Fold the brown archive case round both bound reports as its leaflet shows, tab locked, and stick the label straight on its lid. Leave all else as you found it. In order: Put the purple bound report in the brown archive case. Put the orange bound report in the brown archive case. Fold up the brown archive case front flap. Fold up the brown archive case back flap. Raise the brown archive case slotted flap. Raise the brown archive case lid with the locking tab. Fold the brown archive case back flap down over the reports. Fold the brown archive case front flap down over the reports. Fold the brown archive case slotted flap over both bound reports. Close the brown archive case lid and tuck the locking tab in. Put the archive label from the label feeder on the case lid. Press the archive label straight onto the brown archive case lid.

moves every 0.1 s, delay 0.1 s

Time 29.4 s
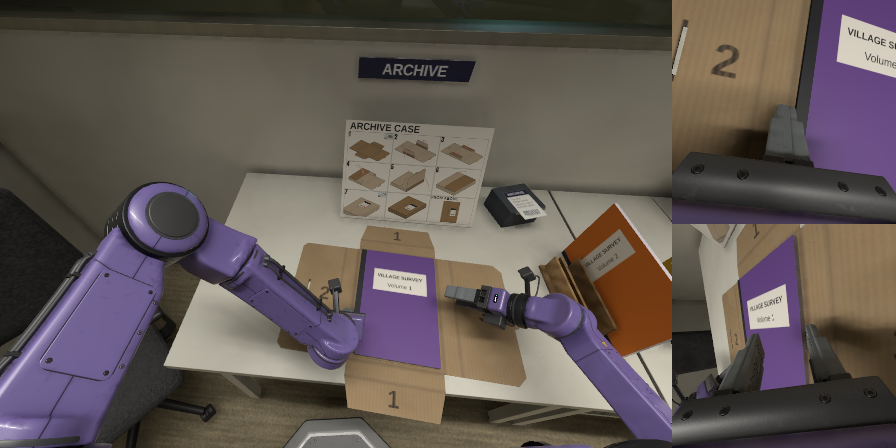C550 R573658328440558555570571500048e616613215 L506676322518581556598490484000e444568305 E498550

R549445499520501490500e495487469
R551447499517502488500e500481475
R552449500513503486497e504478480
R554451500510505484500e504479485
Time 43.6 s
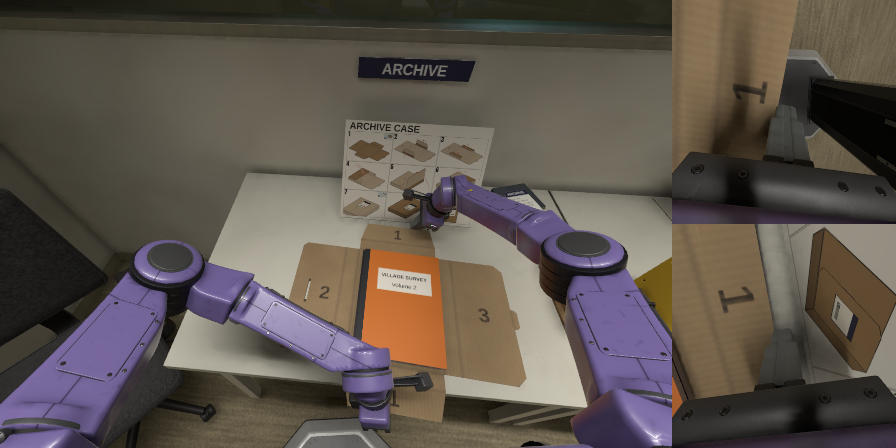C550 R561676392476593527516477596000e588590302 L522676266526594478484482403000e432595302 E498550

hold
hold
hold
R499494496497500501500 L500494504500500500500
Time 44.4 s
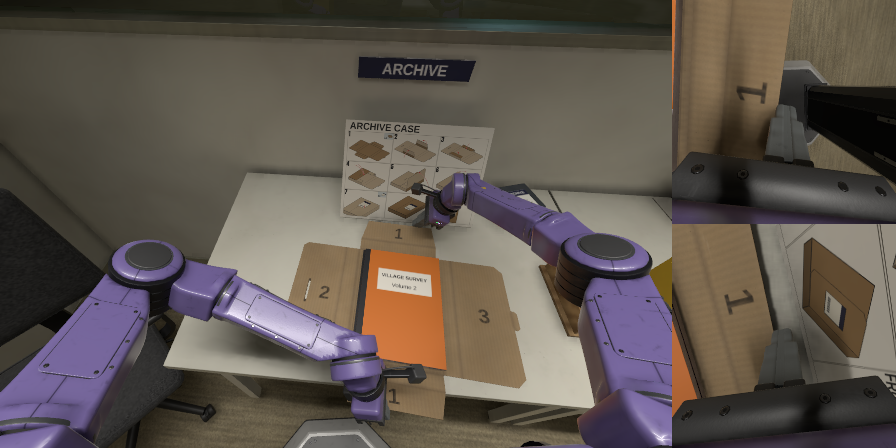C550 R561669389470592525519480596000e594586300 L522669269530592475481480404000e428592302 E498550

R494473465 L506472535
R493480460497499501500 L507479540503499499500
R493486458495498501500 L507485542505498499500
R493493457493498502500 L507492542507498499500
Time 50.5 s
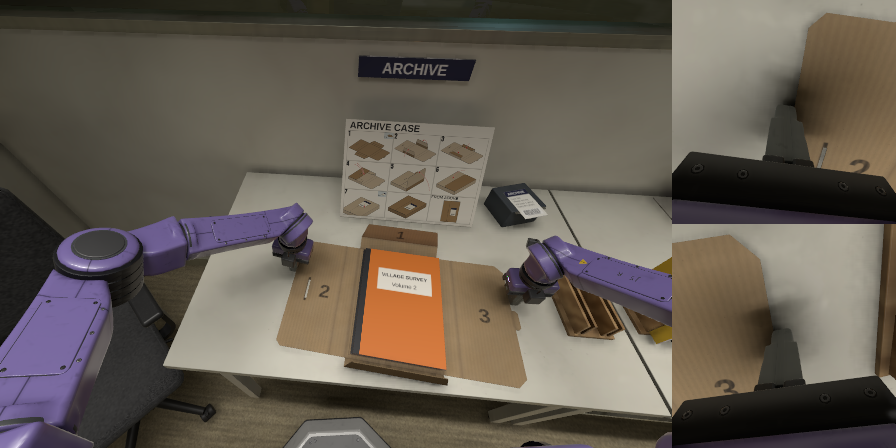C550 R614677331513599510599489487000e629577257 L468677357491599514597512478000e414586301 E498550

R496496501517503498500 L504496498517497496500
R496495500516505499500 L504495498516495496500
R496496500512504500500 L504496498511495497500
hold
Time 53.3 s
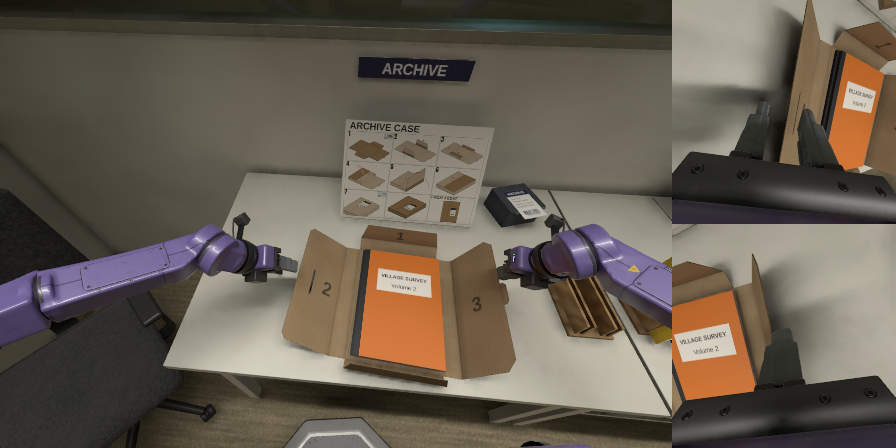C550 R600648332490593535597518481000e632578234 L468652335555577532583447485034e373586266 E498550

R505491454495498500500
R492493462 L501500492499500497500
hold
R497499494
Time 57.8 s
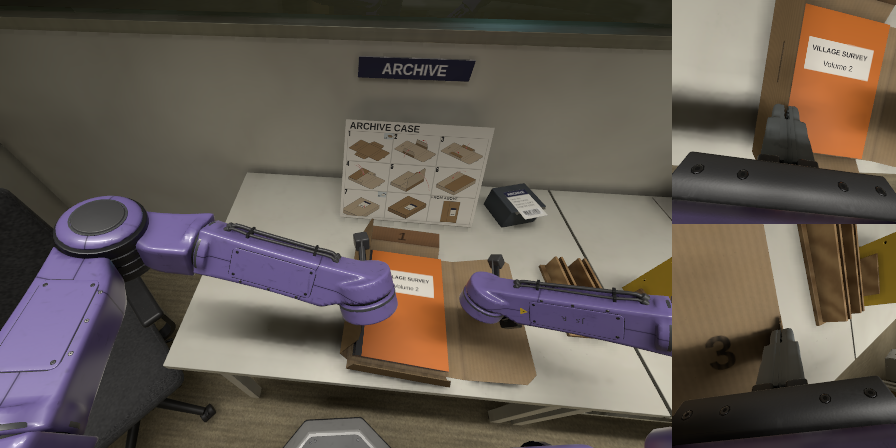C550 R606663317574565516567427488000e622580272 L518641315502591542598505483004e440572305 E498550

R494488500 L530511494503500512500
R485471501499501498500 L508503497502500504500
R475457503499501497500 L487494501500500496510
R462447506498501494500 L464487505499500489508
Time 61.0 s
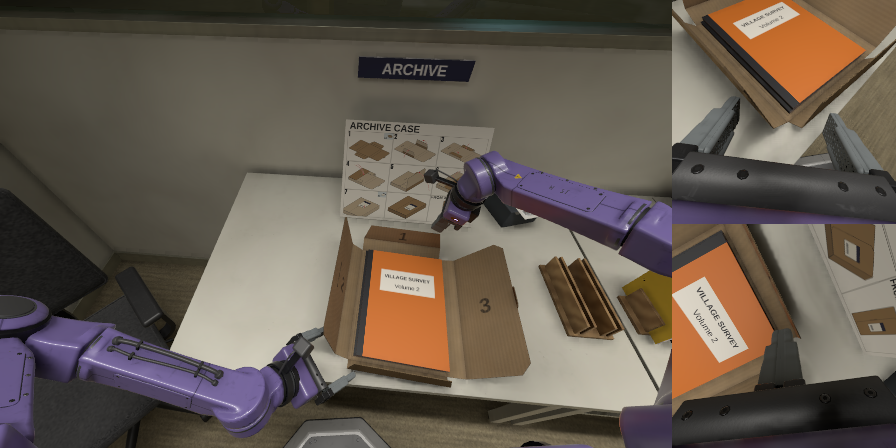C550 R563648370479597513537495593000e608574291 L499660294566558548553510416094e386595281 E498550

R486542526493482515500
R489535515496489510500
R493519507
hold
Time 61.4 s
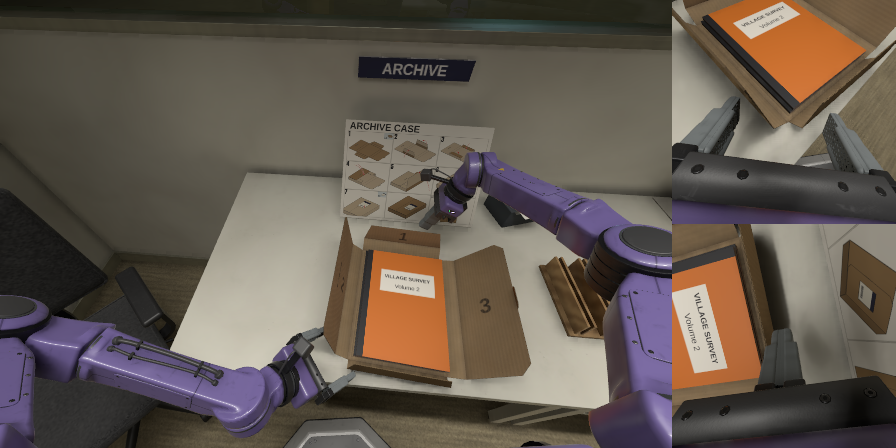C550 R560659378462593500518507598000e595583299 L499660294566558548553510416094e386595281 E498550

hold
hold
R504501499 L504500499
R508502497 L508500500500499500500
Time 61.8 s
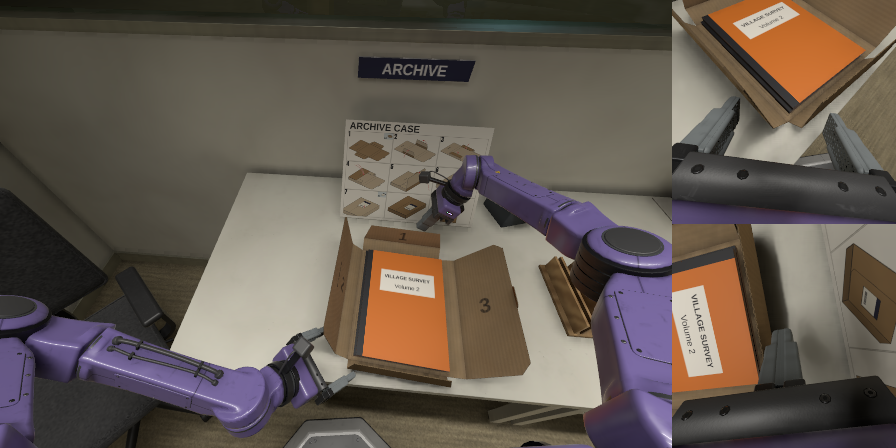C550 R559660379462592500517507598000e595584300 L499660294566558548553510416094e387595281 E498550

R506503490 L510500504500492500500
R502505483 L509500510500485500500
R498505476501500499500 L505499519499478500500
R496504473502500499500 L502499524500476499500e523522507
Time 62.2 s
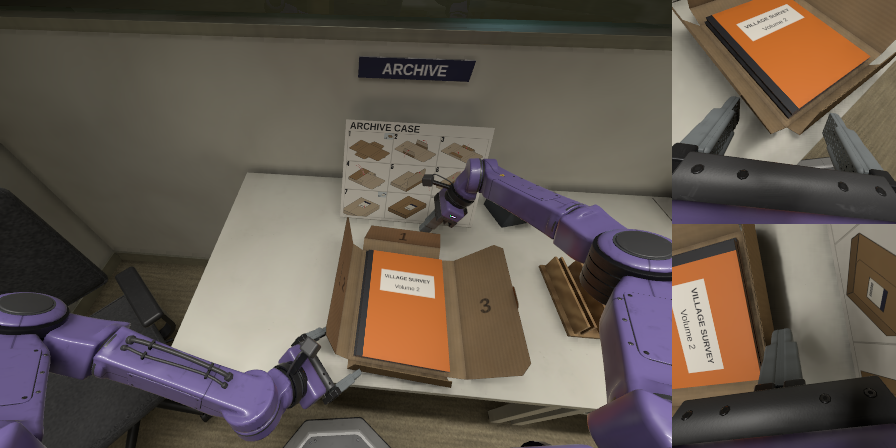C550 R561661375462592500517507598000e600583296 L502660296560559554561510422094e393600285 E498550

R495504470503500500500 L500501527504475500500
R495505470503500500500 L500503525509476502500
R495509472 L501504521513478505500
R495511475502500500500 L503505516514481507500
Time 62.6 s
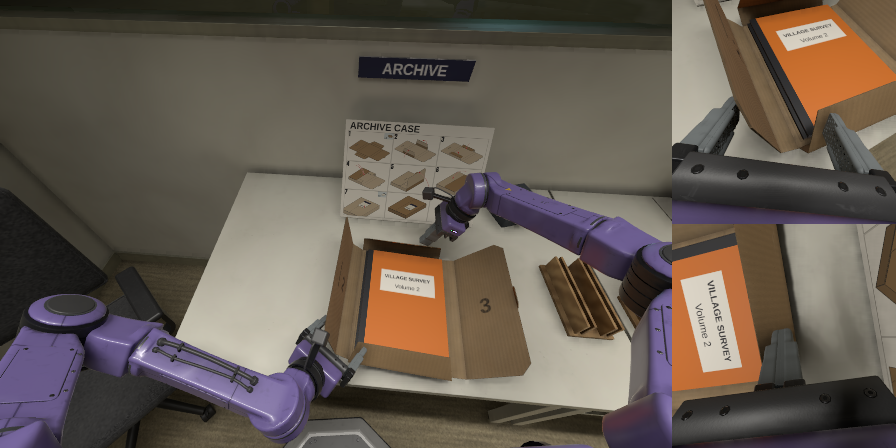C550 R559663365463593504518503598000e609582289 L502660305541555572581514443094e404608288 E498550

R496512480 L508504510512484508500
R497510485 L513503504509487507500
R498507491 L521501499506490506500
L527500497503492505500
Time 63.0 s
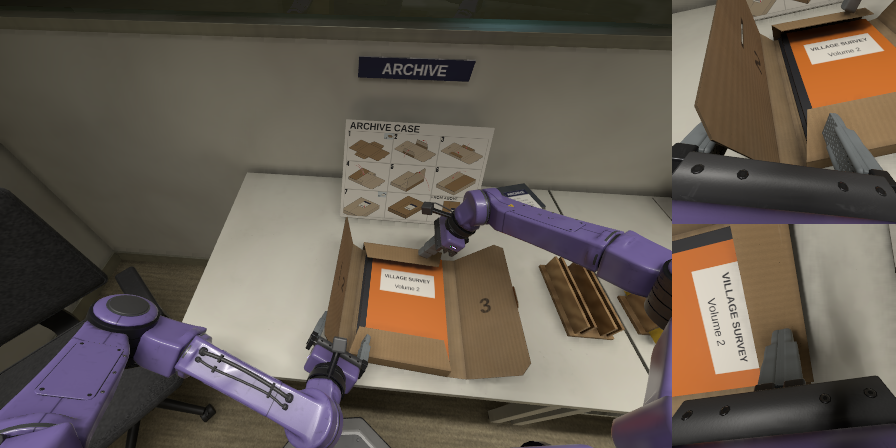C550 R558666358463593505518502598000e612582286 L505661308522547585588527462094e419614290 E498550

L531499496502494504500
L532499495501496504500
L532499495501497504500
L531498496500498503500
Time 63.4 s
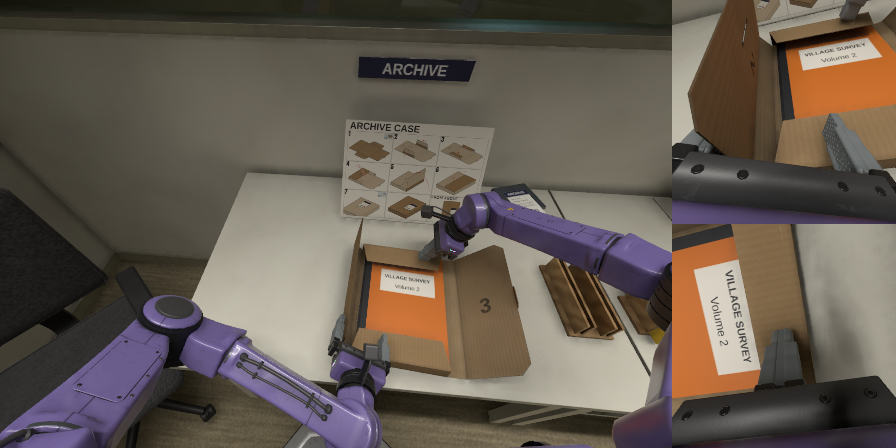C550 R558667358463593505518502598000e612583286 L515661307513546588589533470094e435617291 E498550

L531499497497497502500e532507493
Re501503498 L529501498494496500500
L525503498489495497500
L521505498486494494500
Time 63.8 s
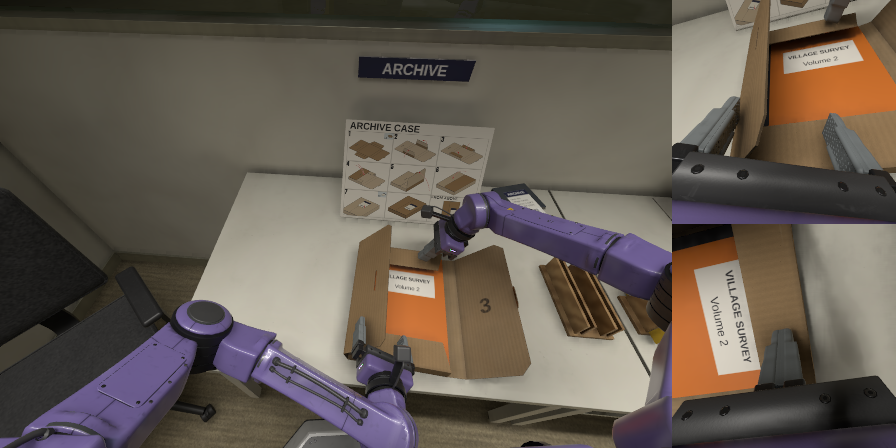C550 R558667358463593505518502598000e612583286 L526661306508549587590533472094e445620288 E498550

L517506499482493490500
L514507499481492488500
L510507500480493486500
R501497499 L506506499481495485500
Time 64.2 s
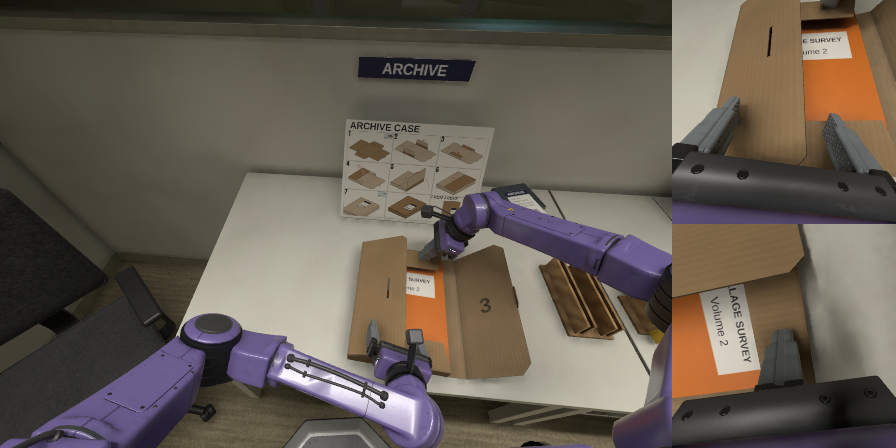C550 R558667358463593505518502598000e612583286 L531663305508565575595517476094e446624284 E498550

R508479497500505500500 L502502500484496482500
R516459494500512501500 L499497501487497479500
R521452492499521502500 L498493501489499476500
R521458489499528503500 L496491501491500477500e463517476
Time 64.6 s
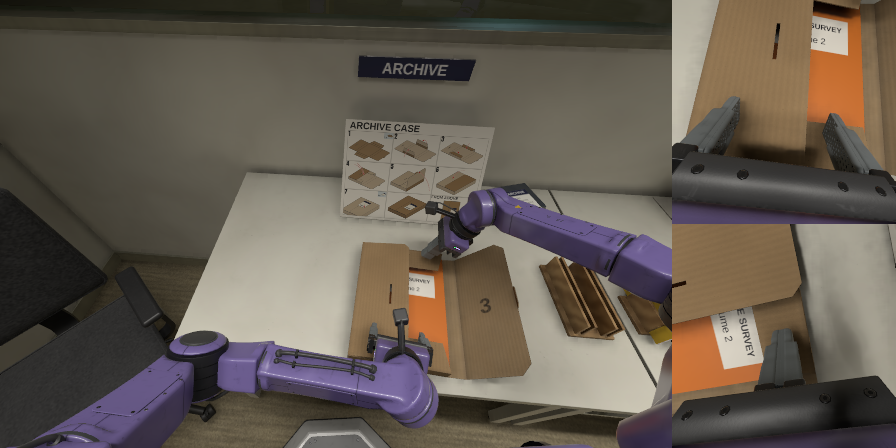C550 R561659356463592508526502597000e618579279 L532663305520576562597492479094e436630278 E498550

R520468488498532503500 L494494501494500483500
R519473488498533504500 L491499502497500491492
R519476488498534504500 L488503503
R520476487499534504500 L486505503500500500481
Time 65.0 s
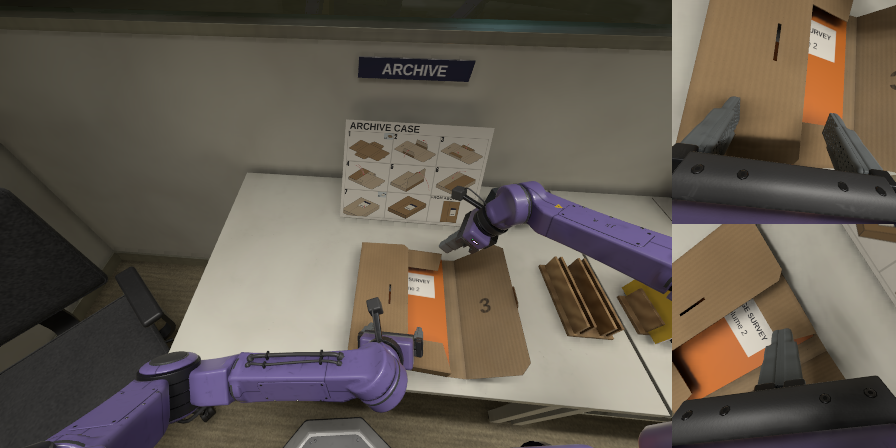C550 R568647352464591520559505580000e625575267 L530662306534575556594472480086e428633273 E498550

R521477484499534503500 L485505504
R524479480498534503500 L485505503500500500479
R528483472498534504500 L485505504
R533488464498534504500 L486504503500500500479
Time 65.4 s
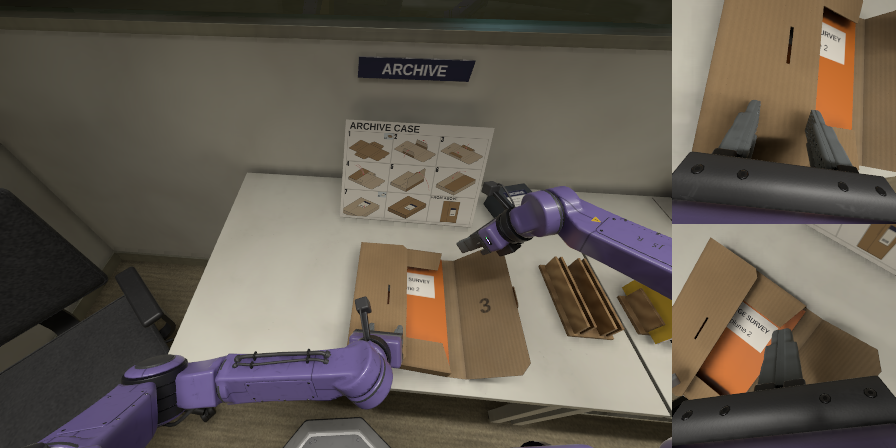C550 R576639346472590533586509550000e630574253 L525663307534575556594472480045e423633272 E498550

R539494453498533504500 L487504503
R543499445498532503500 L489504502500500501476
R545502440498532503500e495499420
R544506440498531503500
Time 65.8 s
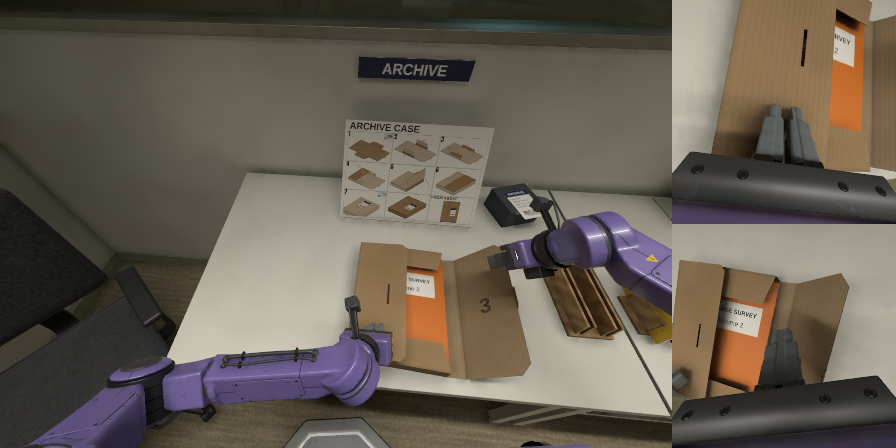C550 R589637330482590541598514512000e631575228 L521664308534575556594472480000e419632271 E498550

R539520448498527503500
R530534461499520502500 L499501500500500500500
R518532477499512501500
hold
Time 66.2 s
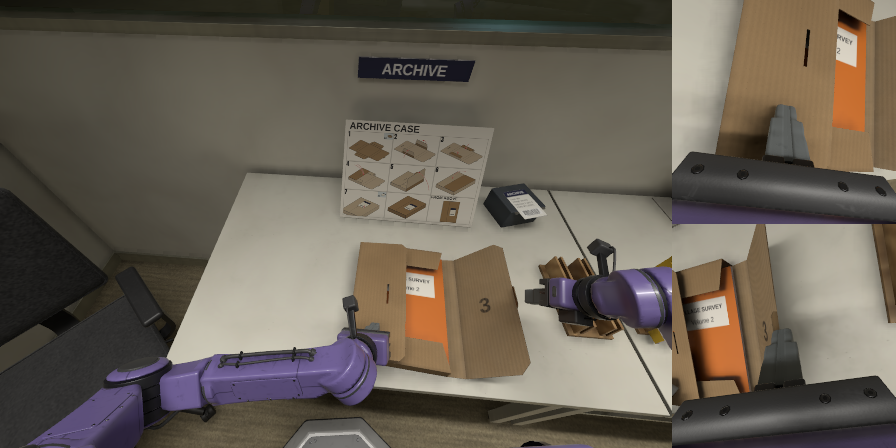C550 R602644314492590544597518482000e626575210 L521664308534575556594472480000e419632272 E498550

hold
R500501499
hold
L499500501500500501500
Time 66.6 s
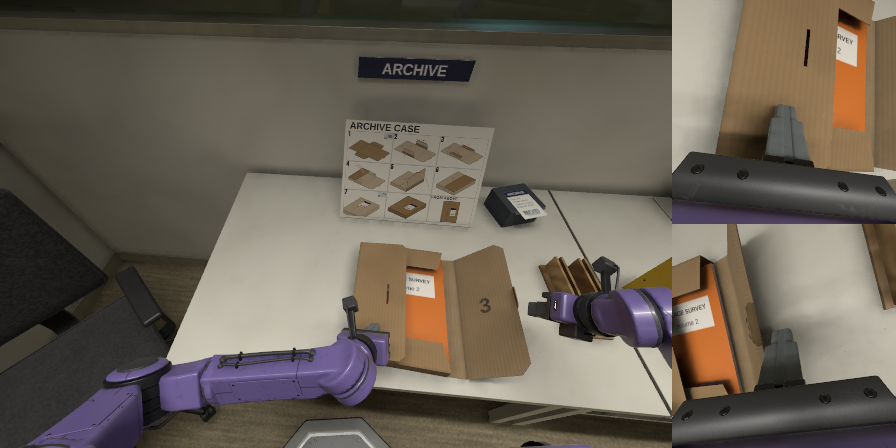C550 R603647312493590543596517480000e626575209 L521664308534575556594472480000e419632271 E498550

L500499501500500508500
L500498501499501515500
L496498502497502517500
L491500503495501514512e511490516
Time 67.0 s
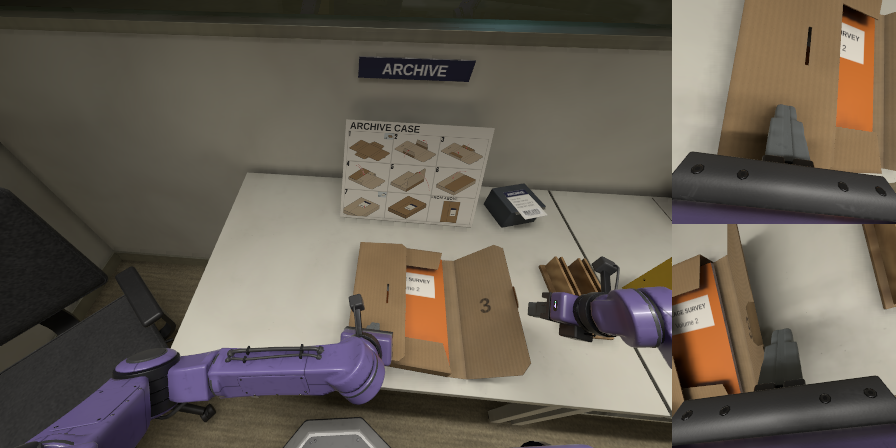C550 R603647312493590543596517480000e626575209 L520664308524580555597485479000e424630277 E498550

L486501504496501508500
L483501504498500504531
L482502504499500500500
L484502503499500498526
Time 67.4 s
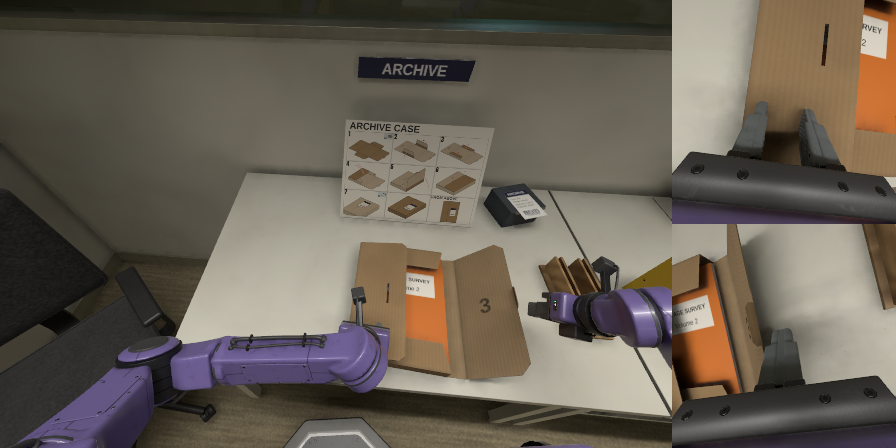C550 R603647312493590543596517480000e626575210 L515664309519583552597491479037e422628278 E498550

L485504503499500496500
L489505503499500493529
L493507502498500488500
L498508501497500483493
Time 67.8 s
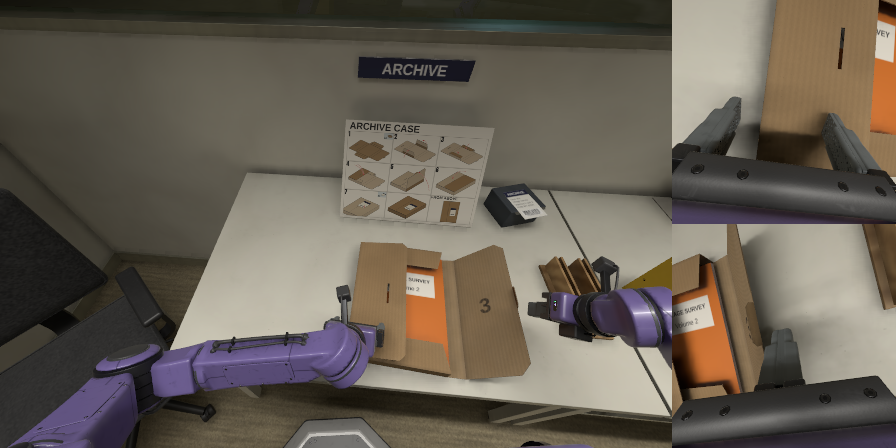C550 R603647312493590543596517480000e626575209 L511666310526582551596483479092e414629273 E498550

L501506499498500486500
L503503498499500491493
L505500498
L506499498499500498494
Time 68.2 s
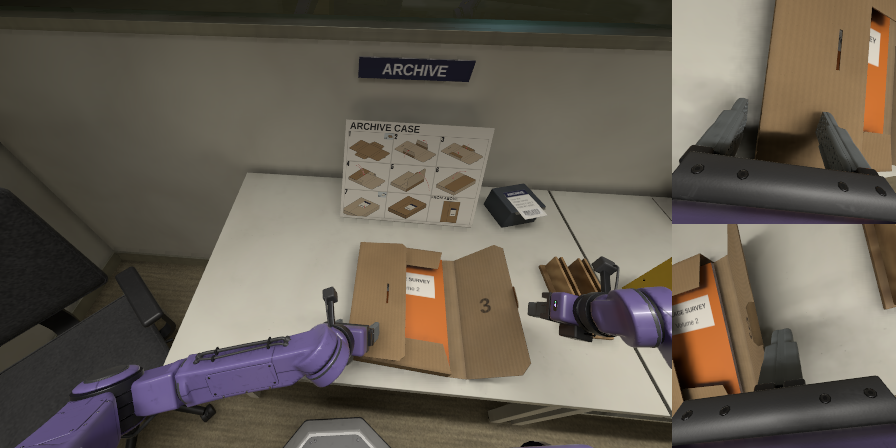C550 R603647312493590543596517480000e626575210 L512667310536579549593470480077e410631268 E498550

L506499498
L505499498500500499493e504504497
L505500498500500499500
L505500498
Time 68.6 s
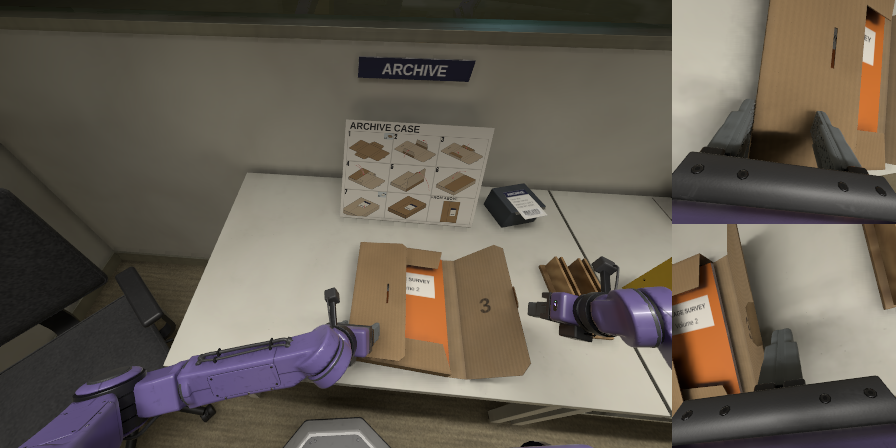C550 R603647312493590543596517480000e626575209 L513667309537579549593468480065e411632267 E498550

L505501498501500505500
L505503499502500511500
L504505499503500516500
L503505500503500517500
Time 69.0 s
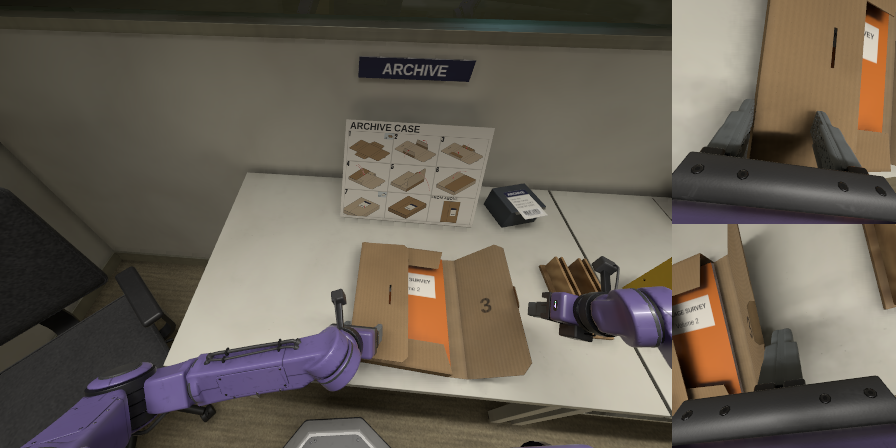C550 R603647312493590543596517480000e626575210 L515667309529581550595478480065e416632271 E498550

L502503500502500512500
hold
hold
hold
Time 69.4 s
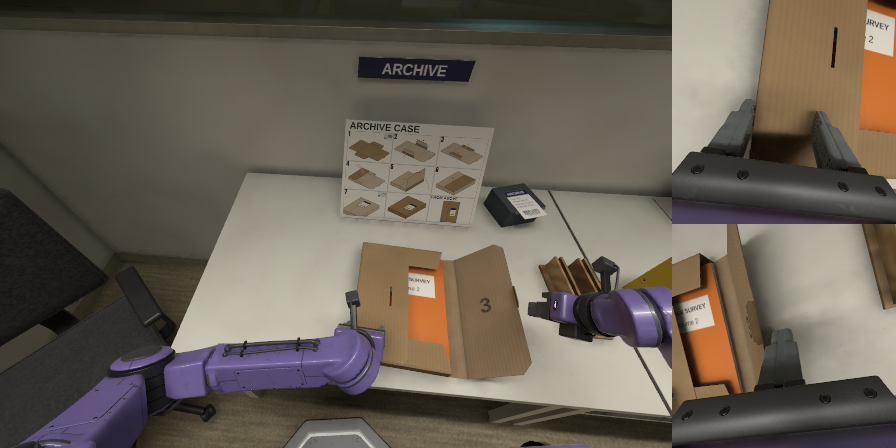C550 R603647312493590543596517480000e626575210 L515668309521583552597488479064e420630275 E498550

hold
R494507502
R485512504
R465504507
R447492510
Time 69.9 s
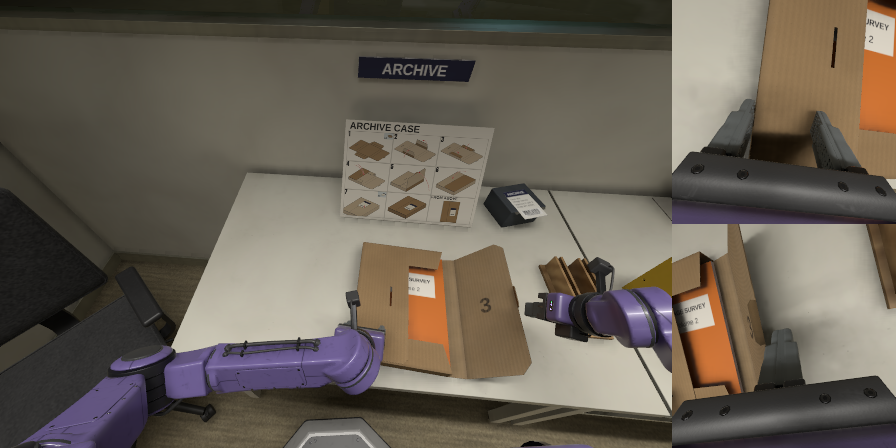C550 R600650313493590543596517480000e628575213 L515668309521583552597488479064e420630275 E498550

R437490511499499498500
R436498511499498497500
R443510510499498497500
R451518508500499499520
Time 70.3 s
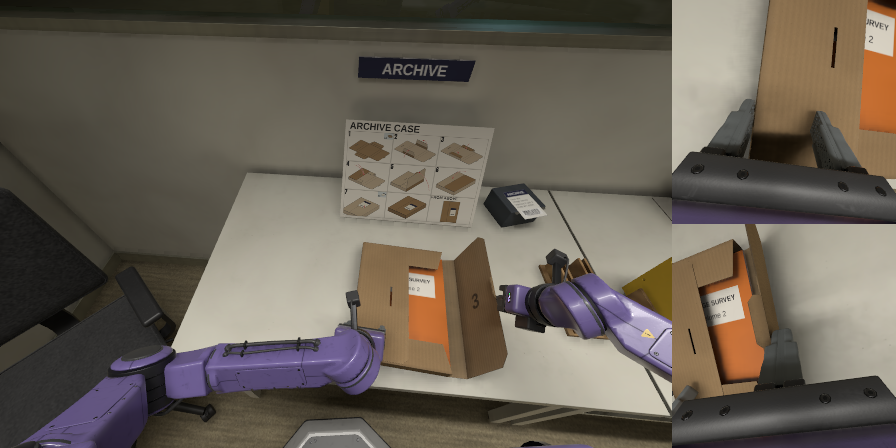C550 R580648316495590542597515481000e631576231 L515668309521583552597488479064e420630276 E498550

R463522506501500502500
R474524503501500506537
R486525502502500510500
R495527500502499513534
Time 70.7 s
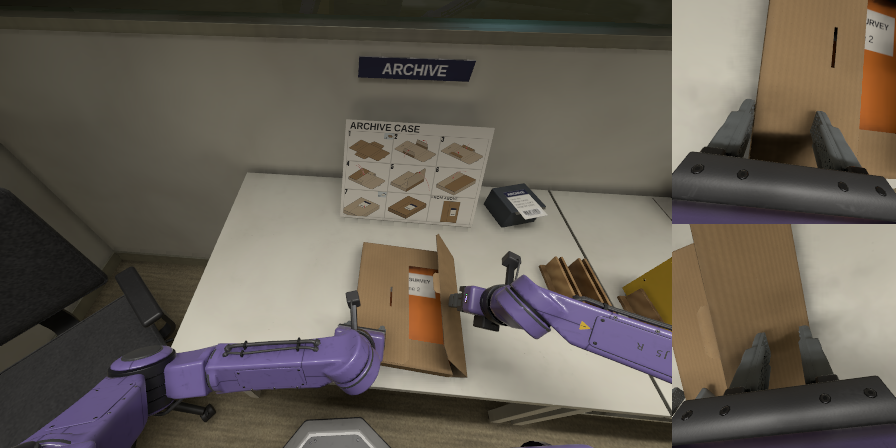C550 R567655318492590543597518481052e631577244 L515668309522583552597488479064e420630275 E498550

R502528499503499517500
R505527498503499520512
R502521499504499524500
R496514501504499524500
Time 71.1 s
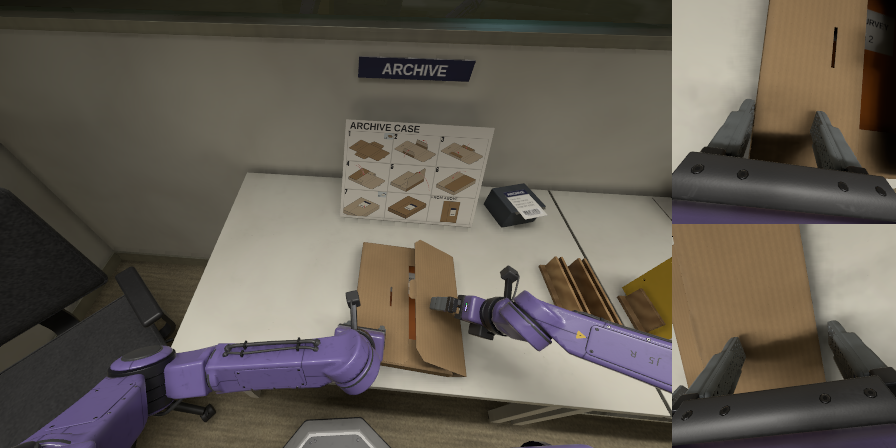C550 R567665318473585546591538483094e632577239 L515668309521583552597488479064e420630275 E498550

R489506503503499512500
R486501504500500498500
R486499504498500487500
R489499503498500484500
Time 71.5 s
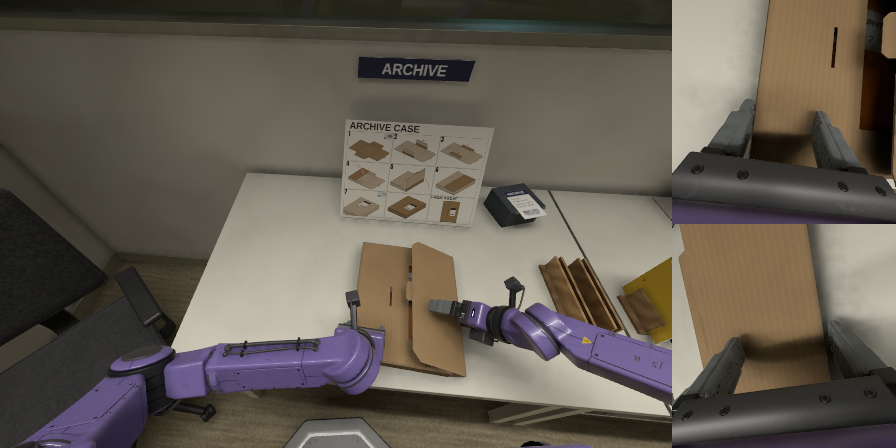C550 R563667319463580547586548485094e631578242 L515668309521583552597488479064e420630275 E498550

R491501503498500483500
R492502502498500484500
R493502502498500486500
R495502501498500488500
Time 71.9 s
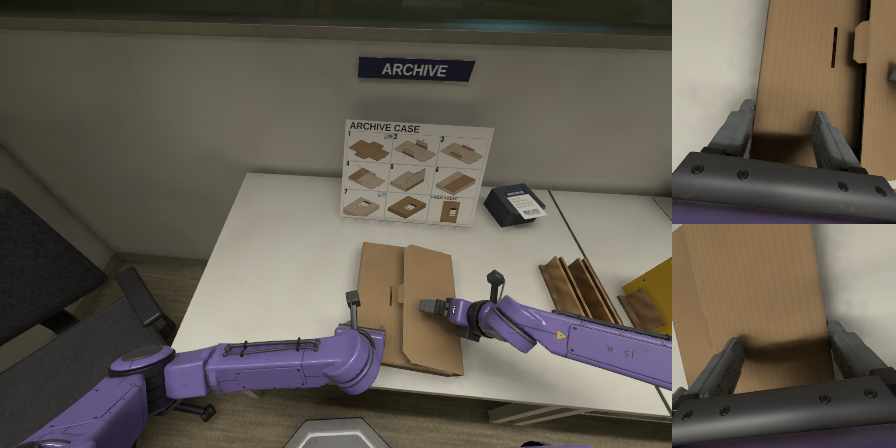C550 R560667319480587545594530484094e630578253 L515668309521583552597488479064e420630275 E498550

R497502501499500492500
R499501501499500495500
hold
hold
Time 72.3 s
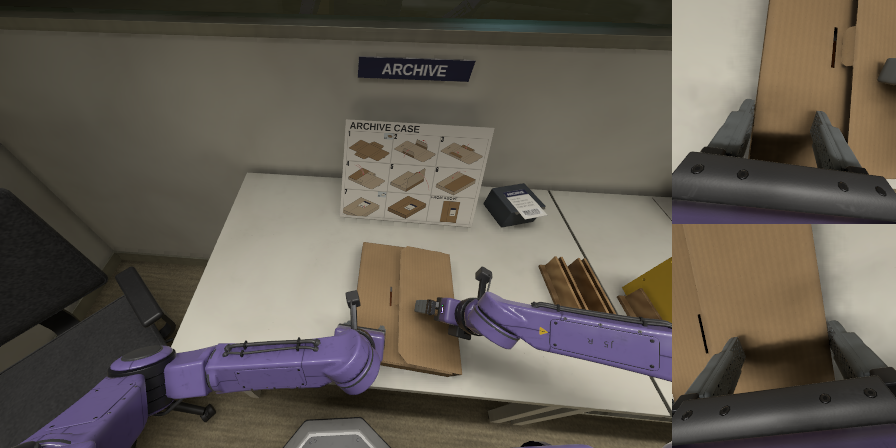C550 R559668320487589544596522483094e629578257 L515668309521583552597488479064e420630276 E498550

hold
R499502501
R499502501500500498500e499504502
R498502501500500497500e498505505
R496502501e497502509
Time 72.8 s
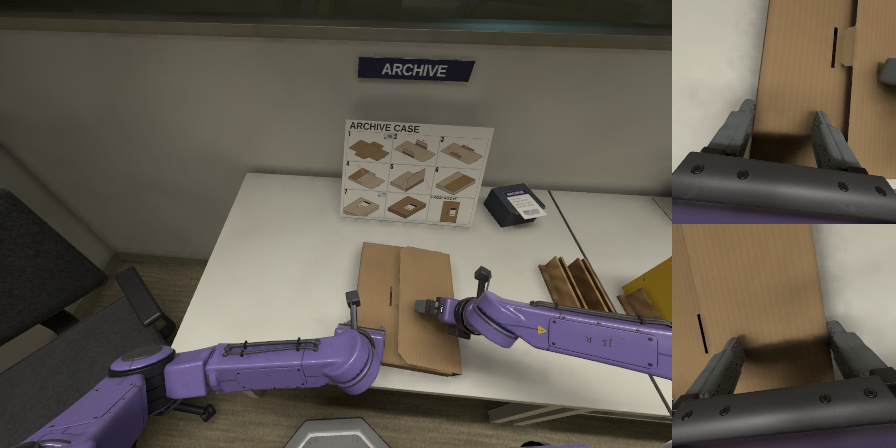C550 R559668320488589543596521483094e629579257 L515668309521583552597488479064e420630276 E498550

R495502501499500497500e497502510
R494502501e496502511
R494502501e496501511
R494502501e495501511
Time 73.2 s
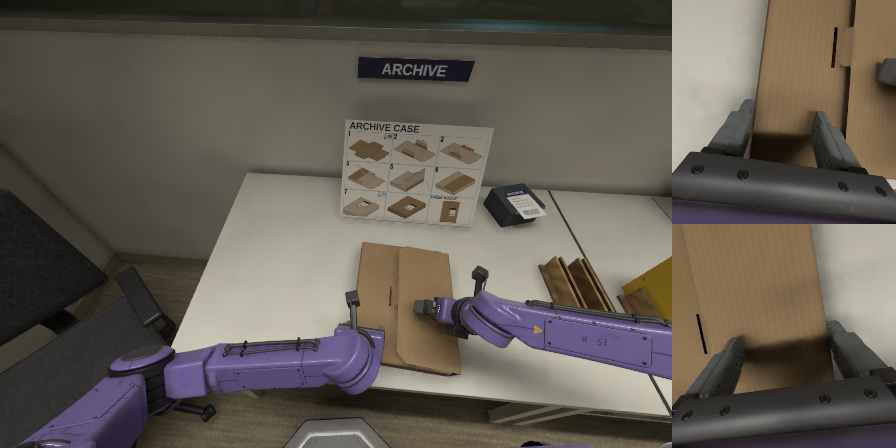C550 R558668320490590543597519483094e628579260 L515668309521583552597488480064e420630276 E498550

R496501501500500499500e497501507
R497500501500500499500
R496500501
R495500501
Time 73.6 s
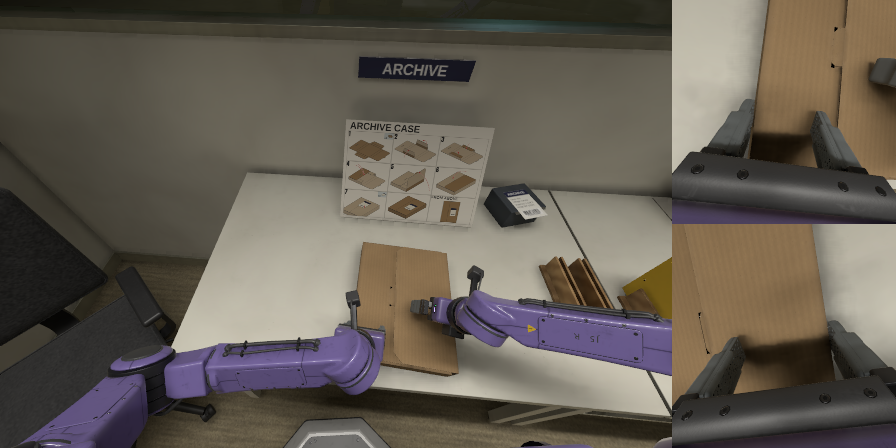C550 R557668320491590543597517483094e627579262 L515668309521583552597488479064e420630276 E498550

R495499501
R494499501
R496500501
R497500501
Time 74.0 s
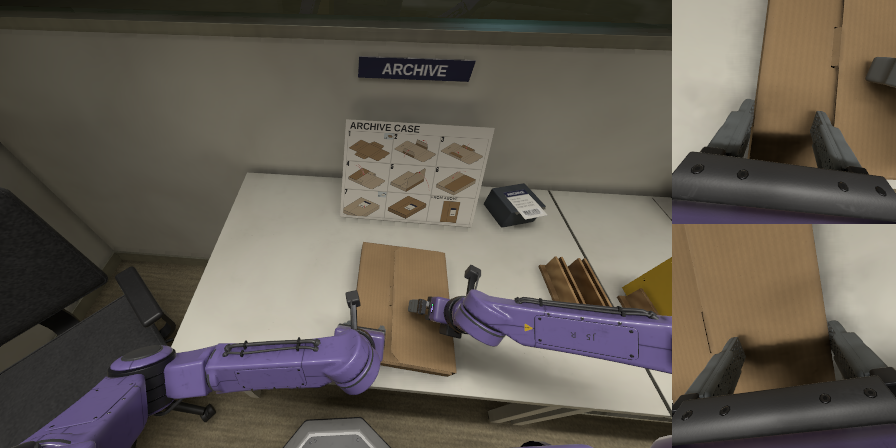C550 R556668320492590543597517483094e627579263 L515668309521583552597488479065e420630275 E498550

R498501501
R498502501500500499500
R499504501
R499504501499500498500
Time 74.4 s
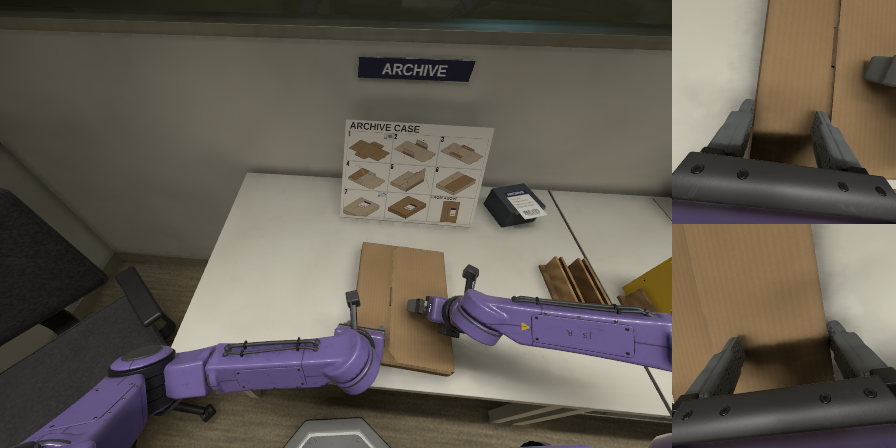C550 R555668320493590543597516483094e626580265 L515668309521583552597488479064e420630276 E498550

hold
R500503500
hold
hold
R502495500 L497495501499500501506
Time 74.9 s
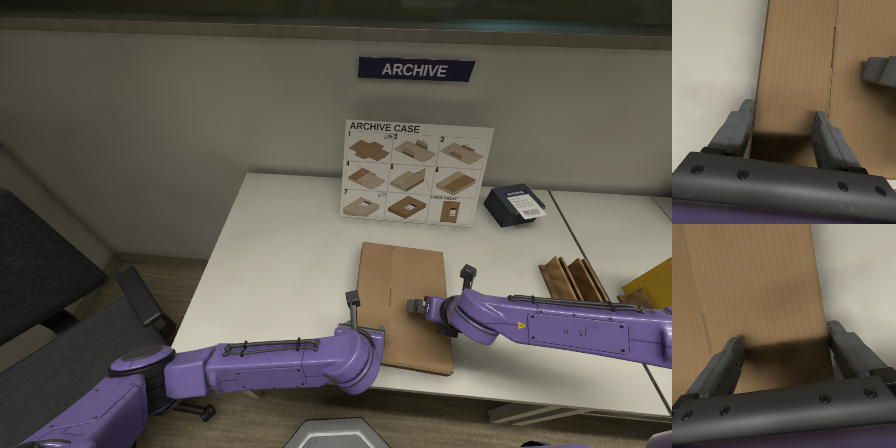C550 R555668320493590542597515483094e626580266 L515668309521583552597488479064e420630276 E498550

R504486500 L496486501
R504472500 L496472501
R502461499 L498461500e501487516
R500452499 L499452500e504483520
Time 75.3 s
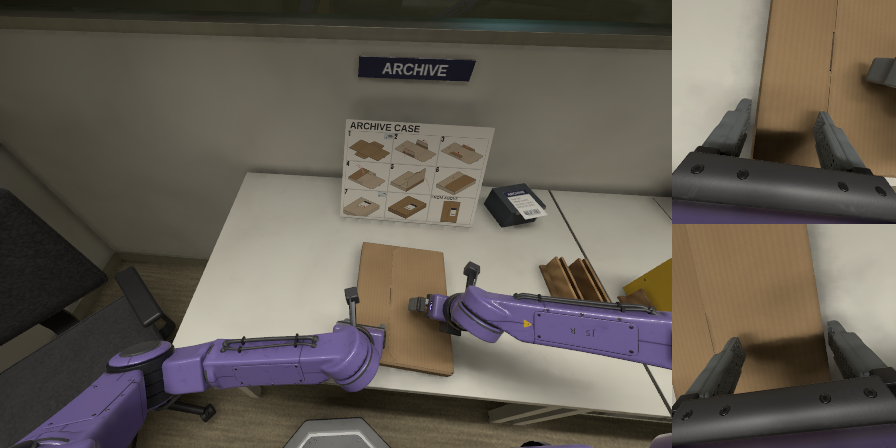C550 R556663320494591542597515483094e628577261 L514662309521583551597488479070e420627279 E498550

R500450500 L500450500e506481522
R500464500 L500463500
R500481500
R500495500 L500495500
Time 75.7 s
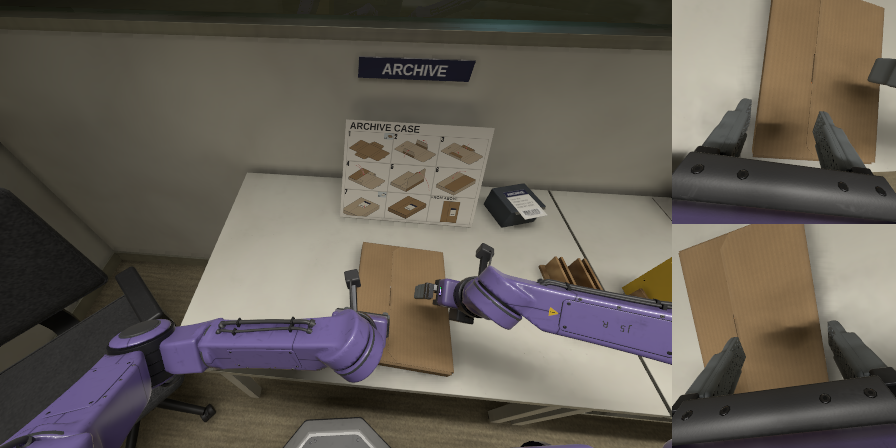C550 R556648320494591542597515483094e629575256 L514647309521583551597489479070e422622285 E498550

hold
hold
hold
hold
B500500498
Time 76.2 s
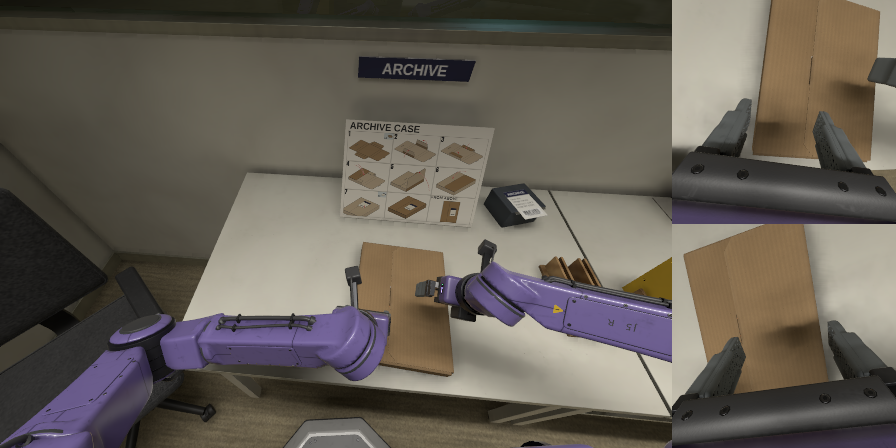C550 R556647320494591542597515483094e629575256 L514646309521583551597489479070e422622285 E498550

B502500492
B504500483
B506500473
B508500464
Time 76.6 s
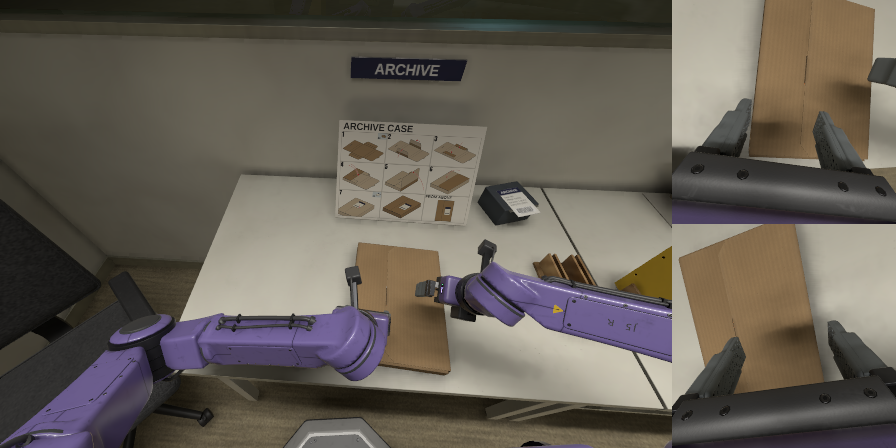C550 R556647320494591542597515483094e629575256 L514646309521583551597489479070e422622285 E498550

R501500499 L501500500 B511500455
B513499447
L501500500500501500500 B514499441
B515499435
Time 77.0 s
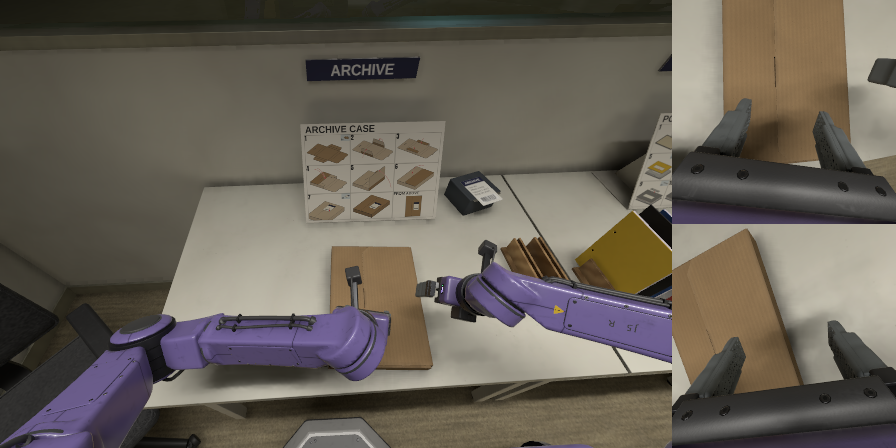C550 R556647320494591542597515483094e629575255 L514646309521583551597489479070e422622285 E498550

R501500500 B516499430
B517499425
B518499422
B519498419
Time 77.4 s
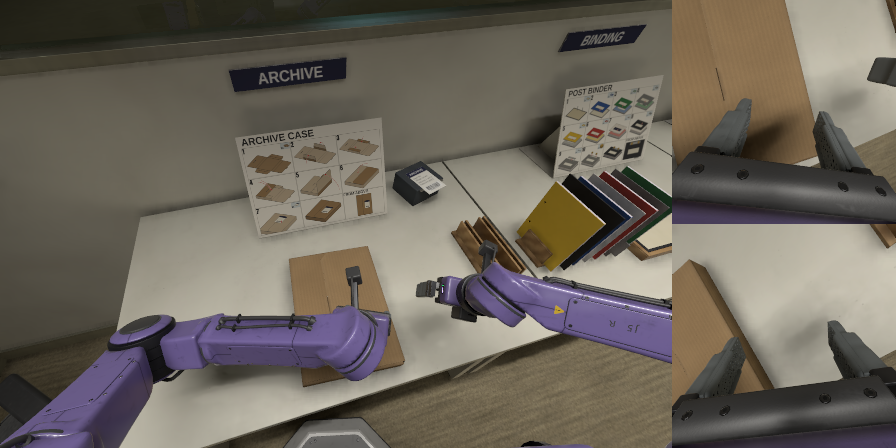C550 R556647320494591542597515483094e629575255 L514646309521583551597489479070e422622285 E498550

B519498417
B519498417
B519498419
B519498420
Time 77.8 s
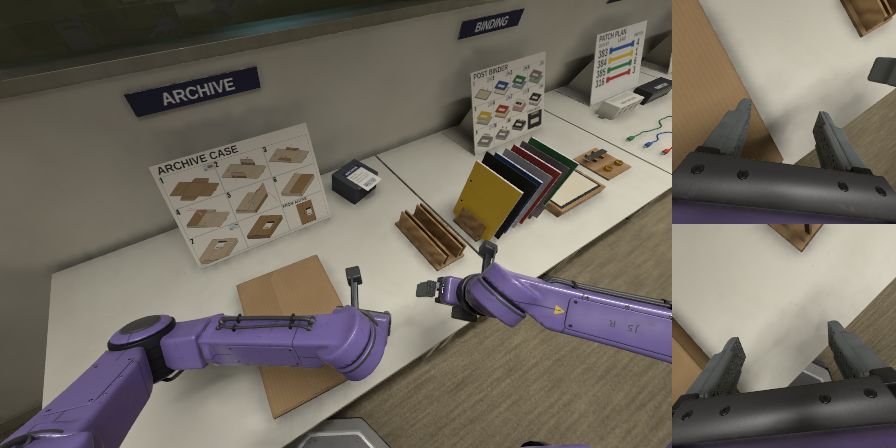C550 R556647320494591542597515483094e629575255 L514646309521583551597489479070e422622285 E498550

B519498423
B518499426
B516499431
B514499436
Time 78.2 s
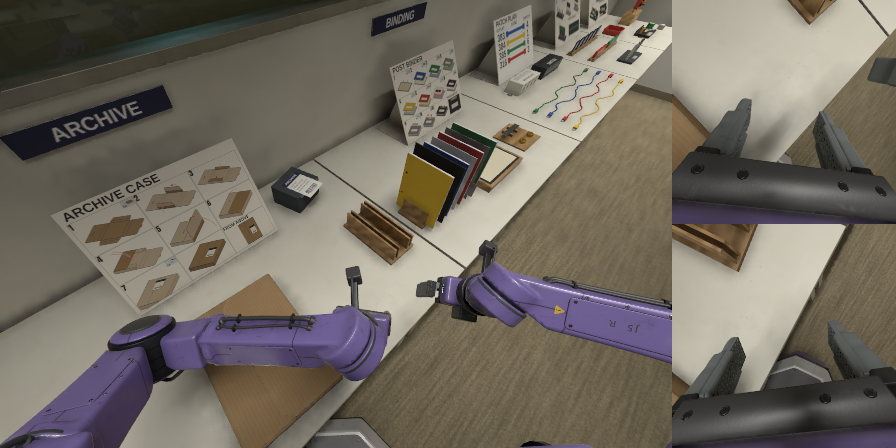C550 R556647320494591542597515483094e629575255 L514646309521583551597489479070e422622285 E498550

B513499442
B512499450
B510499457
R499500500 B508499466
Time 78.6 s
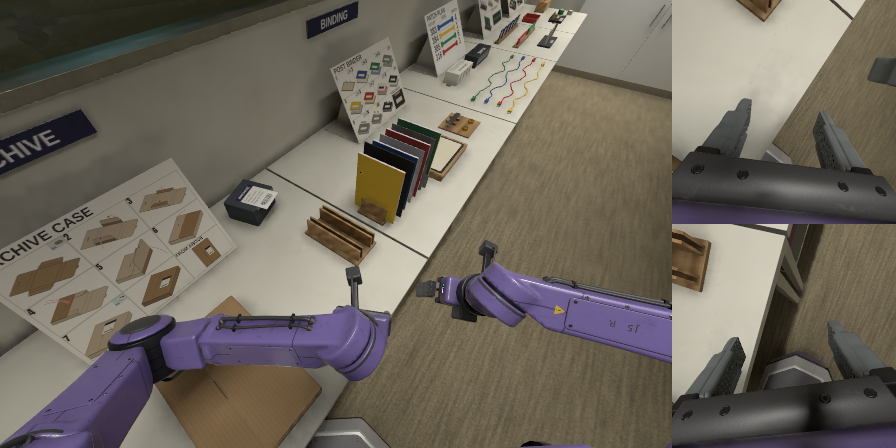C550 R556647320494591542597515483094e629575255 L514646309521583551597489479070e422622285 E498550

B506499475
B503499484
R498500500 L498500500
hold
